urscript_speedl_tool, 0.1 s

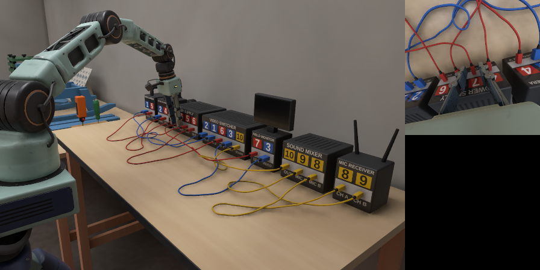R -110 348 1316, 16 98 12, -60 0 80, 34. Base. Camera 415, 0 30 95, 100 0 0

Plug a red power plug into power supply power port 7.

speedl(in_tool([0.145, -0.001, -0.162, 0.00, 0.00, 0.00]), a=5)
rq_move(192)
set_base([0.000, 0.000, 0.00])
